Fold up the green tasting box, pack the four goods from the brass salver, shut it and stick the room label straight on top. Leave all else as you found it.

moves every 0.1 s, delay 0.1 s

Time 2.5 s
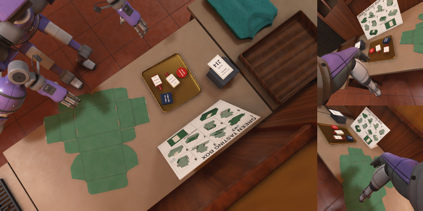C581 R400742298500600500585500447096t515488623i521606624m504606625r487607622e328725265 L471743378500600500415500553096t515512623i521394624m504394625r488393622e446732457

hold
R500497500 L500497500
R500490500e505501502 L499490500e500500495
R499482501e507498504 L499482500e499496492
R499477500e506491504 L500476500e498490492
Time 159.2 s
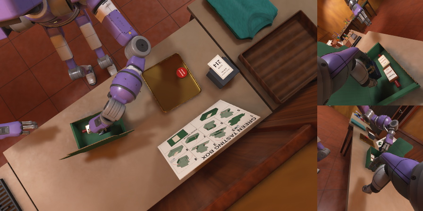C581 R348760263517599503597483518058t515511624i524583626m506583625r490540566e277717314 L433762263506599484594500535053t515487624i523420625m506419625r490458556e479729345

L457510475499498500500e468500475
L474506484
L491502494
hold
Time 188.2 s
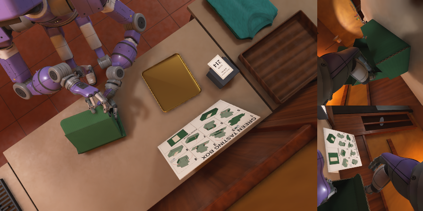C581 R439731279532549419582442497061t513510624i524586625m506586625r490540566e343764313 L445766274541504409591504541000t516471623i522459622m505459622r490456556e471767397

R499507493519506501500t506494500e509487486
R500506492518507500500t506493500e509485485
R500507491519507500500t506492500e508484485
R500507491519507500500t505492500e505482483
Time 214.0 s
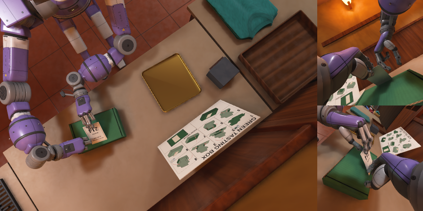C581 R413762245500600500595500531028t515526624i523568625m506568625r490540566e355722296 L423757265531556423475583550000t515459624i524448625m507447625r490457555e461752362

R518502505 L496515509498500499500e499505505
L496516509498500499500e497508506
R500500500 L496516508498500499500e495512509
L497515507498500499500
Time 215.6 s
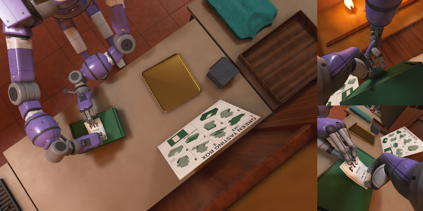C581 R426769250500600500595500533028t515526624i523568625m506568625r490540566e362726297 L421766271532552421477586546000t515459624i524448625m507447625r490457555e460756366

R501512501
R500510500
R499509500
R499509500
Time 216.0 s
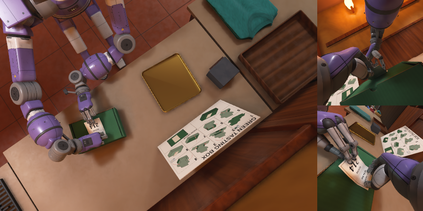C581 R427771250500600500595500532028t515525624i523568625m506568625r490540566e363728297 L421766271532551421477586546000t515459624i524448625m507447625r490457555e460756366

Rt499500500i501501500m500500501
hold
Lt500494498i499503499m499504498
Rm500501501 Lt500498499i500501499m500501499
Rt499501501 Lt500501500i500499500m500499500
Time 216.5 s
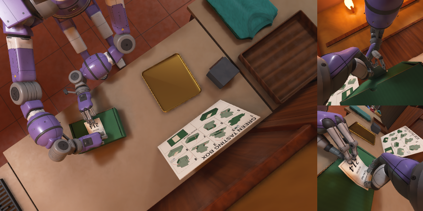C581 R427771250500600500595500532028t515524624i524568625m506568625r490540566e363728297 L421766271532551421477586546000t515459624i524448625m506447625r490457555e460756366

Ri500501500 Lt500501500
Lt500502500i500498500m500498500
Rt499501500 Lt500502500i500497500m500497500
Ri500499500m500502501 Lt500506500i500492500m500493500r500501502
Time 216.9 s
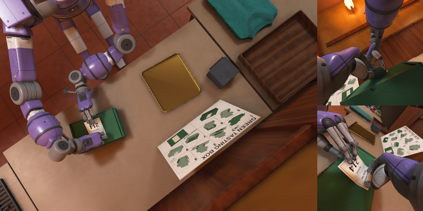C581 R427771250500600500595500532028t516525625i524569625m506568625r490540566e363728297 L421766271532551421477586546001t515462624i524447625m507446625r490457555e460756366

Rt498501500 Lt500511500i500489500m500490500r500501505
Lt500512500r500501505
Lt500510500r500501505
L500500501r500501505
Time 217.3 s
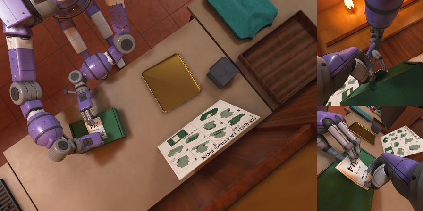C581 R427771250500600500595500532028t515525625i524568625m506568625r490540566e363728297 L421766271532551421477586546023t515474624i524436625m507436625r490458560e460756366

L497499506r500501504
Rm499502501 L495499512r500501503
L492498517t499499499
L493498517
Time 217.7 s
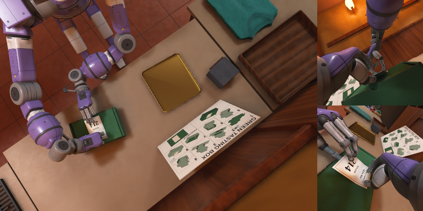C581 R427771250500600500595500532025t517528624i524568625m506568625r490540566e363728297 L420766273532551420477586546027t516477624i524435625m507435625r490460565e460757367

Rt495497500m500502501 L495499510t498498499
L498500503t498497500
Rt497496500i499501500m501502501
Lt500497501
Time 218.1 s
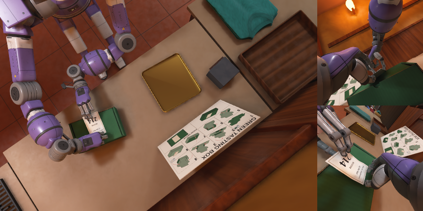C581 R427772250501600500595499532025t516528624i524567625m506568625r490540566e363728298 L418766277532551420477586546025t514475624i524435625m507435625r490460566e461759369

hold
Rt496495501m501503502
hold
Ri501500500 L500501498
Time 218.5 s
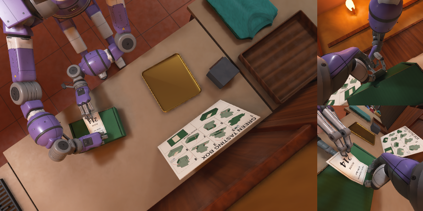C581 R427772250501600500595499532026t516527624i523568625m506568625r490540566e363728298 L419766277532551421477586546022t514472625i524435625m507435625r490460566e461759369

Rt495494501
Rm501504502 Lt501500500
hold
Rt495493501
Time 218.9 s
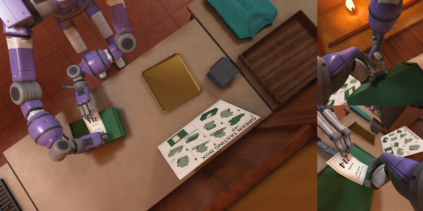C581 R427772250501600500595499532026t516527624i524568625m507567625r490540566e363728298 L419766277532551421477586546022t515472624i524435625m507435625r490460566e461759369

Li500504500m500505500
Rm500505502
Ri500500501 Li500504500m500505500
Li500504500m500505500
Li500504500m500505500
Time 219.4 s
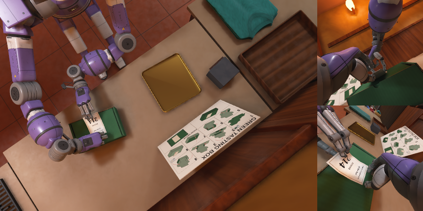C581 R427771250500600500595500532029t514525624i524568625m507568625r490540566e363728298 L419766277532551421477586546018t515472624i524439625m507440625r490460566e461759369

Li499504500m500505500
Li499504500m500505500
Ri500500499 Li500504500m500505500
Rt499499500 Li500504500
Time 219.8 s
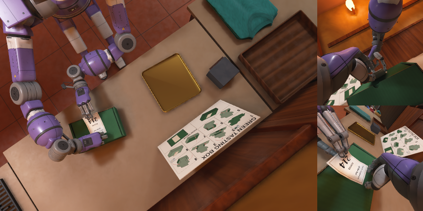C581 R427771250501600500595500532031t513523625i524569626m506568625r490540566e363728298 L418766277532551421477586546012t515472625i523444625m507446625r490460566e460759369

Li500504500
Rt500500501 Lt500494499i500500499m499501499
Lt500490498i499501499m499503498r500500497
Rt502505500i500499500m500499500 Lt501488497i499502499m499504498
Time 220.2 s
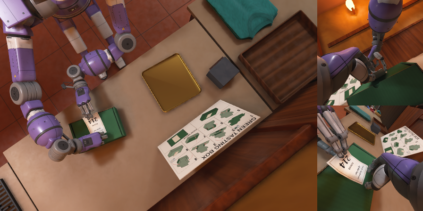C581 R427771250500600500595500532031t513523625i524568625m506568625r490540566e363728298 L418766277532551421477586546007t515471624i524448625m506450625r490460566e460759369

Rt503510498i499496500m500496499r500500498 Lm500503498r500500497
Rr500500497 Lt501493498i500503499m500505498r500500497
Rt502508498m500498499r500500497
Rt502505499i500501500r500500497 L501498497i500502499r500500497
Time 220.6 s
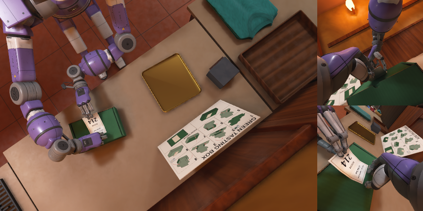C581 R427771250500600499595501532026t513525624i523565625m506566625r490541564e363728297 L418766277532551421477586546000t515464623i523450624m506451624r490460562e461759369

Rt502504499m500501500 L503493493502500501500t501493498m499505498r500499497
Rt502503500i501502500r500501499 L504489491503500502500i499502500
Rm500501500 L503488490504500502500m499506497r500499498
Rt502503500r500500501 L503489491503500501500r500499498e502492492
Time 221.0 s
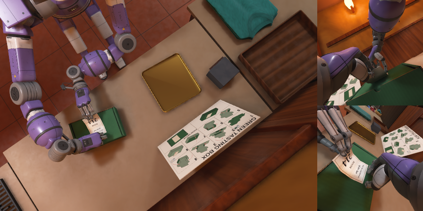C581 R427772250499600499595501532026t513525624i523565625m506566624r490541561e363728297 L419763275532554422476584548000t515464623i523451624m506452625r490459558e461758368

Rt502503500m500501501r500499502 L503490493502500501500t501493498i500503499e503492493
L503491494502500501500m500504498r500499499e503493494
Rt502504499 L502491495502500501500t500492498i499504498e503492494
L502493496502500500500e503492494
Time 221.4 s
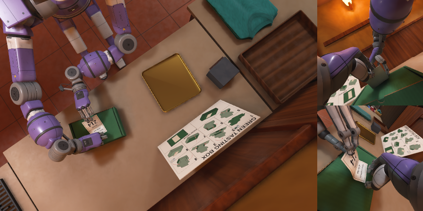C581 R427772250500600499595501532027t513524624i524566625m506566625r490540563e363728297 L420758272531557424475582551000t516464623i523450625m506453624r490458556e462754365

Rt502504500 L501497497501500500500
Rt502507500i500499500m500499500r500501499
Rt502510499i499498500m500498500r500501497
hold
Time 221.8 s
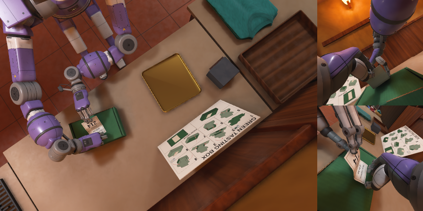C581 R427772250500600499595500532027t513524624i524566625m506566625r490541563e363728297 L421756271531558425475581553000t516463623i523450624m506453624r490457556e462752363

Rt502506499i500501500m500501500r500500497 L500499500
Rt502504499r500500499 L500495501
L500492501
Rt502503500m500502501r500500502 L500492501499500500500
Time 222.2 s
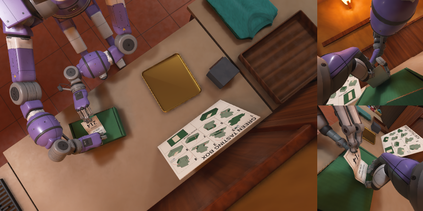C581 R427772250499600499595501532025t513525624i523565625m506565624r490541559e363728297 L420755272530558425475581553000t516463623i523450624m506453624r490457556e463752363

Ri500502501 L500491501
Rr500500502 L500491502
L500494501
Rt502503500 L500498500
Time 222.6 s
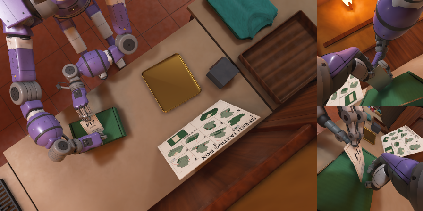C581 R427772250500600499595501532026t513525624i523566625m506566625r490541561e363728297 L420751272530558424475582552000t516463623i523450624m506453624r490457556e463752363

Rr500499501
hold
Rt502502500r500500502
R499504502t502513498i500496499m500495499r500500501
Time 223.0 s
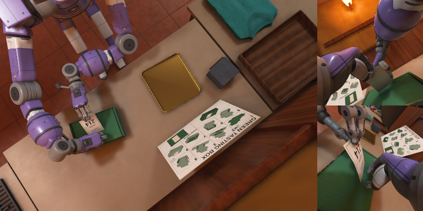C581 R427772250500600499595500532026t513524624i523566625m506566625r490540563e363728297 L420751273530558424475582552000t516463623i523450624m506453624r490457556e463752363

R497495502t504528492i499489497m499488496r500500499
R489489499t506540482i498482493m499482492r500500497
R477487493t504530485i498484494m499484493 L500499500499500499500
R468491489t498482507i501507503m501509505r500500504 L501499495500502498500e506492496
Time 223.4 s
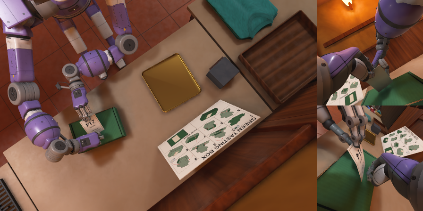C581 R424769250500600500595500533000t517551616i523557622m505553620r490541561e361727297 L420751272530558424475582552000t516463623i523450624m506453624r490457556e463752363

R465493487500499500500t498479508 L505500486503506496500e515482491
R474496489m501511504 L509500480504509494500e520478491
R488498495r500500501 L510500478504510493500e518482493
L507500485503507495500e511489497
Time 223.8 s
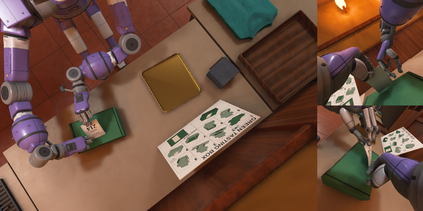C581 R411766245500600500594500533016t515532624i523563625m506563625r490541566e355725297 L423751266528558423486581556000t516463623i523450624m506453624r490457556e468745360

R500500500
hold
L500501500
hold
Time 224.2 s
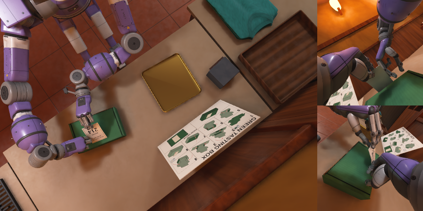C581 R411766245500600500594500533018t515530624i523563625m506563625r490540566e355724297 L424751263526559423491580559000t516463623i523450624m506453624r490457556e471743359

R500500500 L500500500
L500499500
R500500500 L501499499500501499500
L501503499
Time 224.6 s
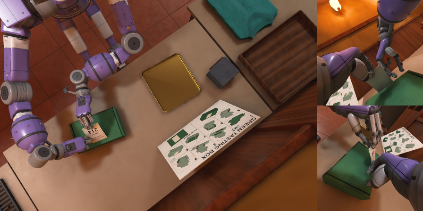C581 R411766245500600500594500533018t515530624i523563625m506563625r490540566e355724297 L424750263526559423491580559000t516463623i523450624m506453624r490457556e471743359

L500508500
L498511504499500500500
L496512509498500499500m499506498
L495514512498500499500
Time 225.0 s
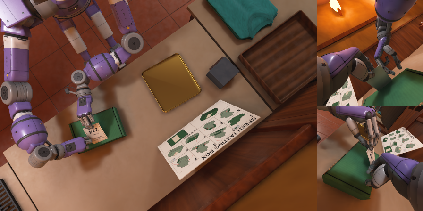C581 R411766245500600500594500533018t515530624i523563625m506563625r490540566e355724297 L423754264526558423492581558000t516463623i523450624m506453624r490457556e471744360

L496514511498500499500
L496514509498500499500
L497515508498500499500e498506504
L497516508498500500500e498506504
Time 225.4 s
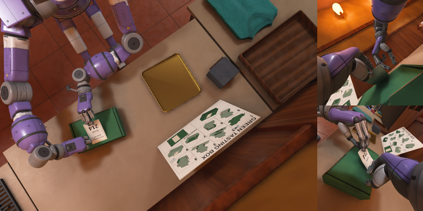C581 R411766245500600500594500533018t515530624i523563625m506563625r490540566e355724297 L422760269527555421494583555000t516464624i523451624m506454625r490457556e470748363

L497516507498500499500e498507504
L498510504e498505503
L499504501e499502501
hold
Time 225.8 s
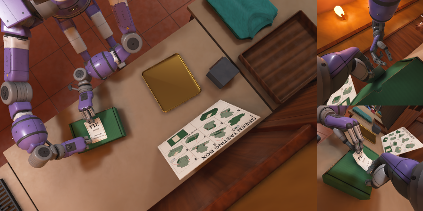C581 R411766245500600500594500533018t515530624i523563625m506563625r490540566e355725297 L421765271527553420494584553000t516464624i523451624m506454625r490457556e469751364

hold
hold
hold
L500500501
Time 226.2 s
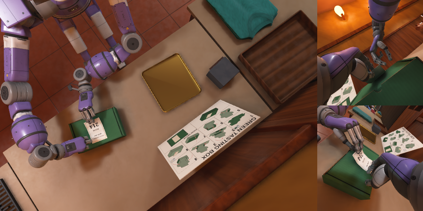C581 R411766245500600500594500533018t515530624i523563625m506563625r490540566e355725297 L421765271527553420494584554000t516464624i523451624m506454625r490457556e469751364

R500500501 L501499501
hold
hold
hold
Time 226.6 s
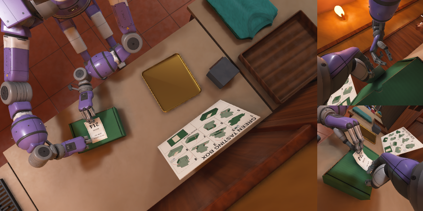C581 R411766245500600500594500533018t515530624i523563625m506563625r490540566e355725297 L421765271527553420494584554000t516464624i523451624m506454625r490457556e470751365

R511502505
R522504510
R527506513
R525506512 Li500503499m500505496
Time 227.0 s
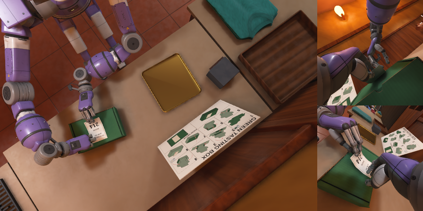C581 R417767248500600500594500533018t515530624i523563625m506563625r490540566e356726297 L421765271527553420494584554000t516464624i523451624m506454625r490457556e470751365

R519507509
R513509506
R507510503
R503509502
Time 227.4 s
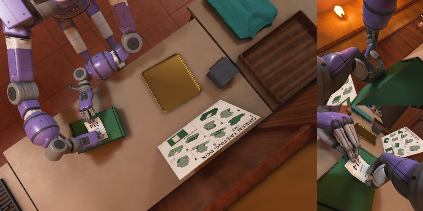C581 R424771252500600500594500533018t515530624i523563625m506563625r490540566e359729298 L421765271527553420494584554000t516464624i524450624m507454624r490457556e470751365

R501505500
hold
R500501499
R502497500t500501500i501501500
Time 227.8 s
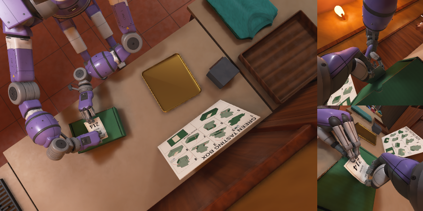C581 R425771252500600500594500533018t515530624i523563625m506563625r490540566e360729298 L421765271527553420494584553000t516464624i524451624m507454624r490457556e470751365

R511495504
R519495509
R515500508 L500500501
R507505504
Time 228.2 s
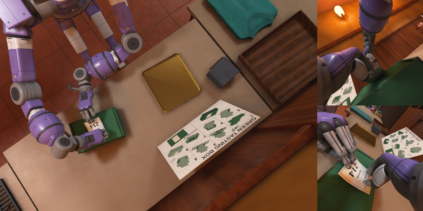C581 R430770254500600500594500533018t515530624i524564625m506563625r490540566e362729298 L421765271527553420494584554000t516464624i524451624m507454624r490457556e470751365

R501507501i499500500
R500506499
R500505498
R501504498
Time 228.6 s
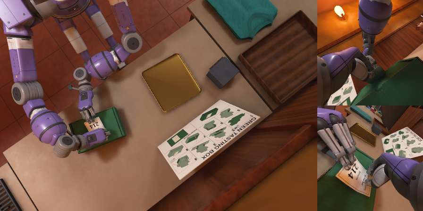C581 R431771254500600500594500533018t516531624i523564625m506563625r490540566e363730298 L421765271527553420494584554000t516464624i524451624m507454624r490457556e470751365

hold
R500504499m500500501
Rt497500500
Ri501500500
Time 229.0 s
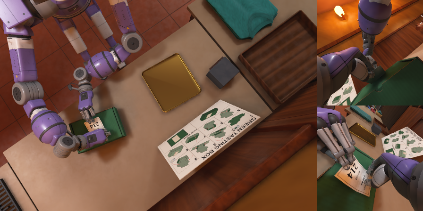C581 R431771254500600500594500533018t517530624i523564625m506563625r490540566e364730298 L421765271527553420494584554000t516464624i524451624m507454624r490457556e470751365

Rm500501501 Lt500494498m499504498
Rt497500500 Lt500498500i500501500m499501500
Lt500501500i500499500m500499500
Rt497500500m500502501 Lt500501500i500498500m500499500
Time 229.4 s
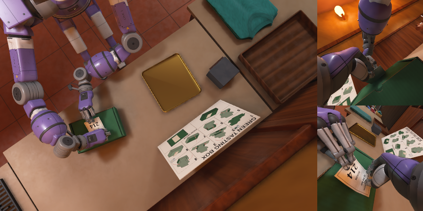C581 R431771254500600500594500533018t516530624i524563625m506562625r490540566e364730298 L421765272527553420494584553000t516464624i524450625m507453625r490457556e470751365

Ri499500500 Lt500502500i500498500m501498500
Lt500503500i500497500m501497500
Lt500506500i500492500m501492500r500501501
Lt499511500i500488500m500484500r500501505
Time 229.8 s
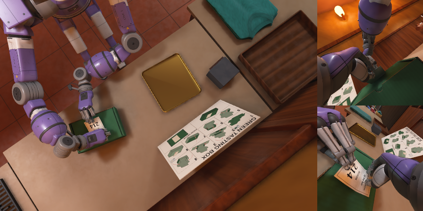C581 R431771254500600500594500533018t515531624i523564625m506563625r490540566e364730298 L421765272527553420494584553003t516467624i524448624m508450624r490457556e470751365

Rm500503501 Lt499511500i500490501r500502506
Rt498499500 Lt498509500i500494501m499492501r500502506
Lt498506500r500501505
L500500501t498503500
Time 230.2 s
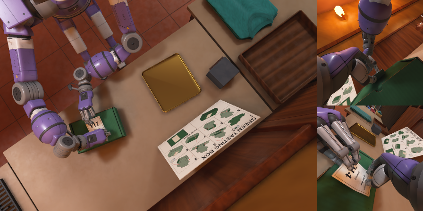C581 R431771254500600500594500533017t515531624i523564625m506563625r490540566e364730298 L421765271527553420494584553028t516479624i524436625m507436625r490460563e470751365

L499500503t498501500m499500500
Rt498498501 L498500504t498499500r500500501
L498500504t499498500
Rt499498501 L498500503t500498500
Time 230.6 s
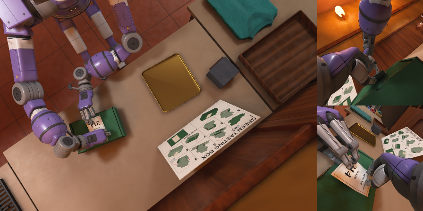C581 R432771254500600500594500533017t514531624i523563625m506563625r490540566e364730298 L421765272527553420494584553029t514480624i524436625m506435625r490460566e470751365

Lt500498500
Lt500498500
Rt499497500 Lt500498500
Rt500497500 Lt501497500
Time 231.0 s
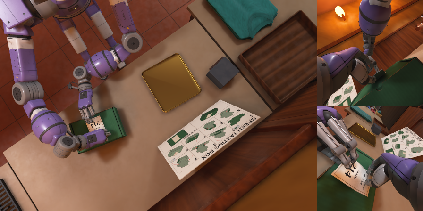C581 R431771254500600500594500533017t514531625i523563625m506564625r490540566e364730298 L420765273527553419494584553027t514477624i524436625m506435625r490460566e470751365

Lt501497500
Lt501496500
Rt500497501 Lt500496500
hold
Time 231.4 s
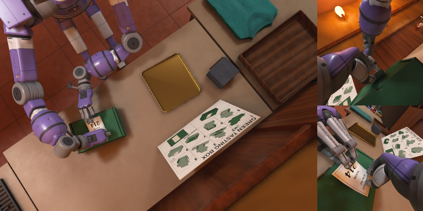C581 R432771254500600500594500533018t514531624i523563625m506563625r490540566e364730298 L420765273527553420494584554023t515473624i524436625m506435625r490460566e470751365

Rt501497501 L500501499
hold
Rm500502502
L500500500501500501500
Rt501496501 L500500500502500501500
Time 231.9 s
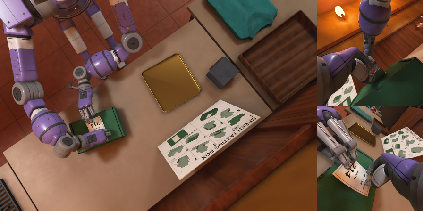C581 R432771254500600500594500533018t514531624i523563625m506563625r490540566e364730298 L420765273527553420494584553021t515471624i524436625m506435625r490460566e470752365

L500500500503500501500
L500500500503500501500
L500500500503500502500
Rt501497500 L500500500504500502500
